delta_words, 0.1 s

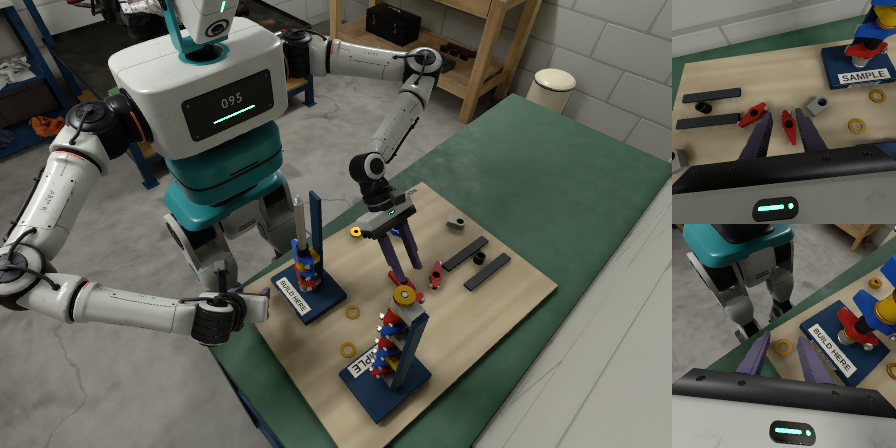R -187 794 468, 5 75 66, 100 0 -7, 51. L 172 762 510, 40 78 -49, -78 0 -63, 43. Base. Camera 835, 0 76 65, 100 -1 0

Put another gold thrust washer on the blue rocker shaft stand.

R right 0 open 1 L right 11 up 9 away 1 tipaway 4 cw 13 tipleft 2 open 40 B500500500
